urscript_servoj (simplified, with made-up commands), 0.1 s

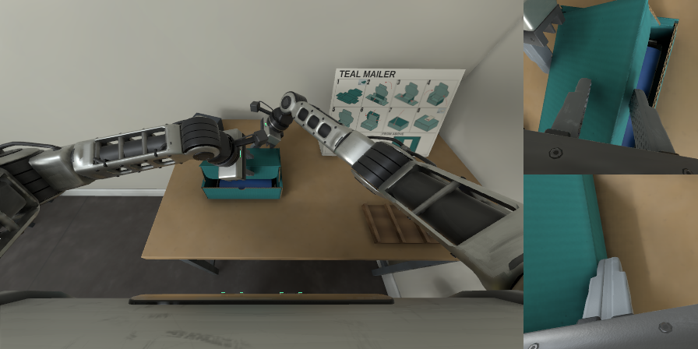R joints 57 4 -53 44 75 -70 -67, 559 27 69, 0 57 -82, 100 1 1, 0. L joints 59 37 -78 120 45 -72 -11, 418 35 143, 40 -33 -85, -91 -2 -42, 39. Torso joints 473. Base. Head 0 55. Camera 111 0 535, 57 0 -82, 0 -100 0
right: servoj([0.9924, 0.0665, -0.9327, 0.7719, 1.3152, -1.2223, -1.1621])
right: rq_move(255)
left: servoj([1.0324, 0.6379, -1.3656, 2.0971, 0.7794, -1.2545, -0.1962])
left: rq_move(163)
set_torso([0.473])
set_base([0.000, 0.000, 0.0000])
set_head([-0.0011, 0.9610])

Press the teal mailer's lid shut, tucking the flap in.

right: servoj([0.9903, 0.0651, -0.9326, 0.7706, 1.3188, -1.2275, -1.1626])
left: servoj([1.0029, 0.6511, -1.4223, 2.1309, 0.6141, -1.2186, -0.1371])
left: rq_move(166)
set_torso([0.471])
set_base([0.000, 0.000, 0.0001])
